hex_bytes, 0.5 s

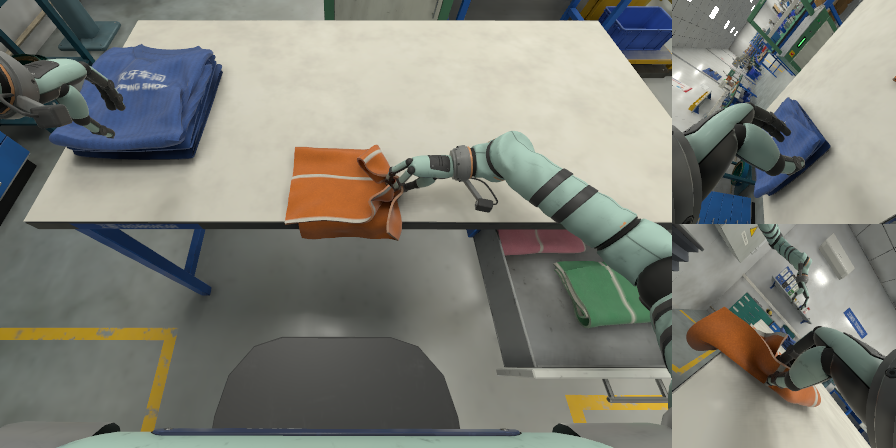R 116 470 322, -61 79 2, -79 -61 2, 4, tips 12 26 106, 21 41 105, 2 44 107. L -331 295 326, 0 99 17, 0 17 -99, 35, tips 13 -15 105, 17 -63 106, 3 -63 106. Base. Head 0 53. Camera 1297, 0 89 45, 100 0 0

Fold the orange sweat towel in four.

80A7D17E97DF7FD815FFF800800800800800800800800800800800800800800800900800800800800800800800800800800800800800800
